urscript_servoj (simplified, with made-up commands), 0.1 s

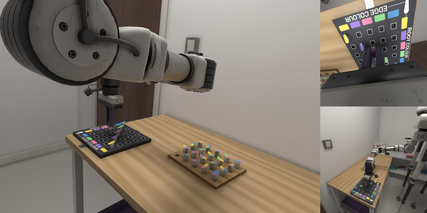R joints -6 81 -95 99 -100 87 -78, 527 426 79, 1 0 -100, -6 100 0, 12. Torso joints 688. Base. Camera 163 -272 382, 64 72 -27, 76 -64 9
servoj([-0.1029, 1.4095, -1.6507, 1.7322, -1.7482, 1.5247, -1.3575])
rq_move(228)
set_torso([0.688])
set_base([0.000, 0.000, 0.0000])

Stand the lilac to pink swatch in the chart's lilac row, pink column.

servoj([-0.1006, 1.3912, -1.6739, 1.7306, -1.7699, 1.5049, -1.3560])
rq_move(235)
set_base([0.000, 0.000, -0.0001])
